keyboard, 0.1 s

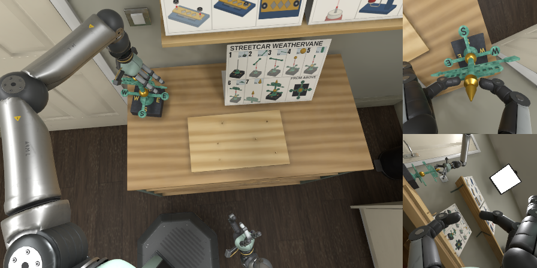R 131 1011 -44, -29 -62 73, 44 -76 -47, 32, tips 0 -26 129, 23 102 129, 0 24 131, -23 103 129. L -259 859 487, 1 100 0, -91 1 42, 31, tips 0 25 129, 23 -103 129, 0 -24 131, -23 -103 129. Base. Camera 1960, -1 96 29, 100 1 0

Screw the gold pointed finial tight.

L> a1 w1 q11 x1
